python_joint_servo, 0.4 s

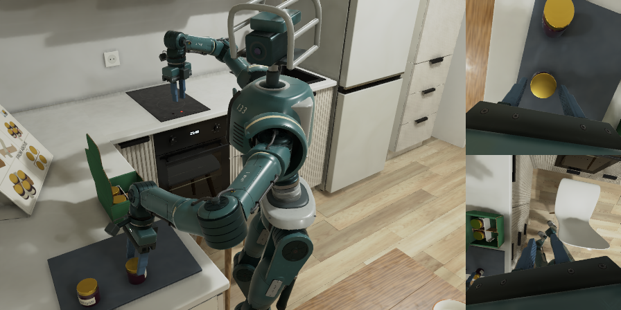R joints 122 69 -93 121 -66 107 -89, 339 -289 303, 1 0 -100, -59 -81 0, 30. L joints 93 68 -109 119 -111 74 -93, 418 321 68, 20 12 -97, 53 -85 0, 64. Torso joints 474. Base. Camera 179 1115 839, -3 -87 -49, -100 3 0
right.servo_j([2.121, 1.209, -1.615, 2.112, -1.155, 1.864, -1.555])
right.gripper.move(0.030)
left.servo_j([1.628, 1.194, -1.910, 2.084, -1.935, 1.291, -1.616])
left.gripper.move(0.064)
torso.move(0.474)
base.move(0.000, 0.000, 0.000)

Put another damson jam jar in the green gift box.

left.gripper.move(0.038)
